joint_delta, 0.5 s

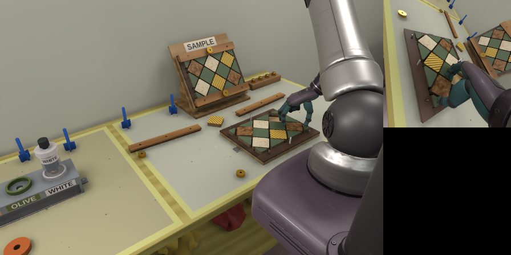R joints 39 61 -26 84 -113 -69 38, 421 -333 47, 0 0 -100, 71 70 0, 61, tips 15 8 124, 24 84 125, 7 84 125, -10 42 56, -22 42 51. Torso joints 724. Base. Camera -134 464 610, 72 -45 -53, -55 -83 -4

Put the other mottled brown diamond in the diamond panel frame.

R497492497503497496504501t500500500i500501500m500501500r500499508l501498507 B500500500
